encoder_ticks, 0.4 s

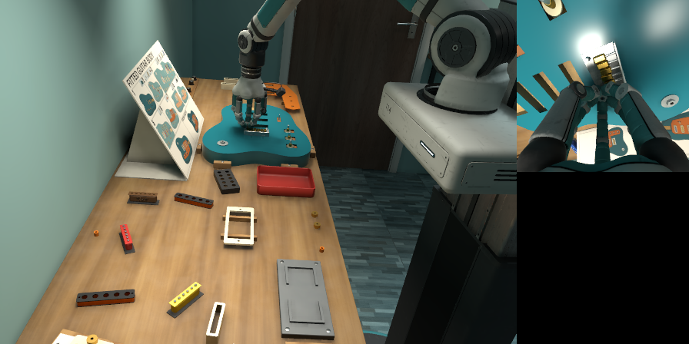R joints 56 58 81 0 41 -66, 404 -513 68, 0 -1 -100, 98 18 0, 11, tips 0 -13 146, 10 -7 147, 6 12 147, -10 11 147, -14 -5 147. Torso joints 830. Base. Camera 527 747 600, -12 -87 -49, -99 9 7
2686,2710,2968,2045,2509,1297,11,0,-13,146,10,-7,147,6,12,147,-10,11,147,-14,-5,147,830,0,0,2048

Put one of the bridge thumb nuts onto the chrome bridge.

2687,2714,2963,2049,2514,1851,0,0,-9,144,4,-2,143,2,7,144,-5,7,144,-4,-2,142,830,0,0,2048
